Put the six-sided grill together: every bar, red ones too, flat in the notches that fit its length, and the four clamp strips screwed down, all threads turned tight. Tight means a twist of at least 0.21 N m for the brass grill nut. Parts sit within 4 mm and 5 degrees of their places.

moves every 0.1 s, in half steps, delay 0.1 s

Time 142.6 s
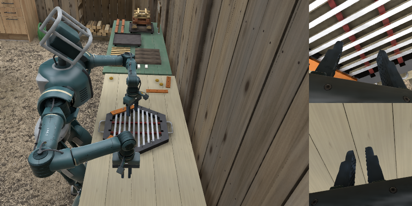C537 R485731421500600500400500494018e415681394 L483738543500600499440500420056e468687617

L530504606502516500500e452494577
L530504604500516500500e449490572
L532504604500518500500
L532504606502518500500
L530504606502518500500
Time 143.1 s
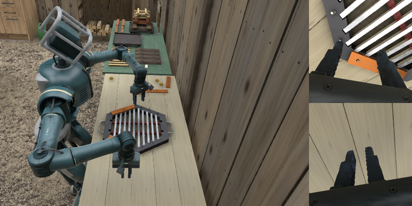C537 R485731421500600500400500494018e415681394 L492739572500600499427500431056e454686638

L530506606500518500500
L532506606500516500500
L532504606502516500500
L530506606502518500500e468490524
L530506606500518500500
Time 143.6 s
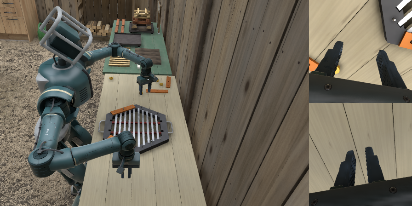C537 R485731421500600500400500494018e415681394 L500740602500600500417500444056e441686649

L532506604500518498500
L532508604502518498500
L532508606502518500500
L532508606500518500500
L530508604500518498500
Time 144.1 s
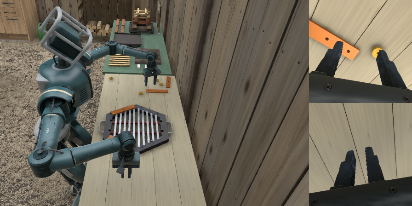C537 R485731421500600500400500494018e415681394 L508742631500600500409499459056e436686652

L529508599502516498500
L527508589502514500500e524498484
L522506571502512500500e524496484
L517504552502510500500e520496484
L511502527
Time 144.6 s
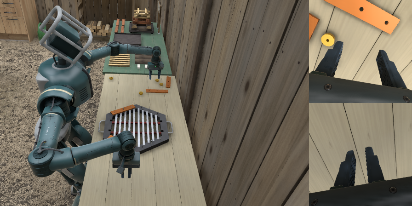C537 R485731421500600500400500494018e415680394 L515744657500600499404499472056e441686649

hold
hold
hold
hold
B499502498
